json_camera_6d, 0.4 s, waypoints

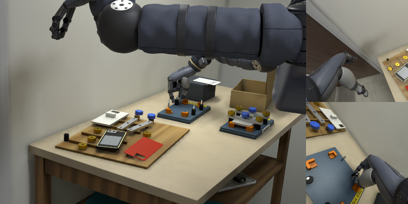R 89 -9 1921, -6 95 29, -99 -9 8, 3, tips 15 34 124, 16 58 126, 7 45 62, -10 43 56, -22 41 51. L -177 -162 1262, -6 96 29, 95 14 -28, 96, tips 15 12 123, 21 -106 124, 4 -106 125, -13 -107 122, -28 -104 102. Base. Camera 578, 6 -96 -29
{"right": {"position": [0.089, -0.009, 1.921], "rotation": [-0.105, 0.285, -0.953, -0.993, -0.089, 0.082], "gripper": 0.003, "thumb": [0.015, 0.034, 0.124], "index": [0.016, 0.058, 0.126], "middle": [0.007, 0.045, 0.062], "ring": [-0.010, 0.043, 0.056], "little": [-0.022, 0.041, 0.051]}, "left": {"position": [-0.177, -0.162, 1.262], "rotation": [0.304, -0.259, 0.917, 0.951, 0.143, -0.275], "gripper": 0.096, "thumb": [0.015, 0.012, 0.123], "index": [0.021, -0.106, 0.124], "middle": [0.004, -0.106, 0.125], "ring": [-0.013, -0.107, 0.122], "little": [-0.028, -0.104, 0.102]}, "base": [0.000, 0.000, 0.000]}

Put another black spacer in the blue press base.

{"right": {"position": [0.089, -0.009, 1.921], "rotation": [-0.105, 0.284, -0.953, -0.993, -0.088, 0.083], "gripper": 0.009, "thumb": [0.015, 0.029, 0.124], "index": [0.015, 0.063, 0.126], "middle": [0.007, 0.045, 0.063], "ring": [-0.010, 0.043, 0.056], "little": [-0.021, 0.041, 0.051]}, "left": {"position": [-0.177, -0.162, 1.262], "rotation": [0.304, -0.259, 0.917, 0.951, 0.143, -0.275], "gripper": 0.096, "thumb": [0.015, 0.012, 0.123], "index": [0.021, -0.106, 0.124], "middle": [0.004, -0.106, 0.125], "ring": [-0.013, -0.107, 0.122], "little": [-0.028, -0.104, 0.102]}, "base": [0.000, 0.000, 0.000]}
